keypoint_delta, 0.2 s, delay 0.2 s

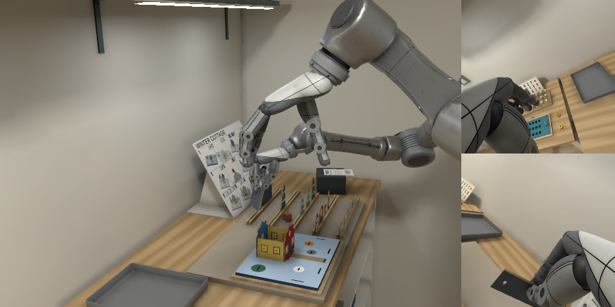R 68 504 1379, -31 93 -21, -95 -32 -3, 0, tips 17 40 134, 19 54 135, 7 48 70, -11 45 62. L 85 216 740, 0 100 0, 99 0 -13, 104, tips 9 10 133, 25 -112 135, 6 -113 135, -11 -113 131. Base. Camera 1465, -1 27 96, 100 3 0

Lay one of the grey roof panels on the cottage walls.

R516498461477482465481475457t500509497i500498498m500500500r500500500 L500500500500500500500500500 B500500500
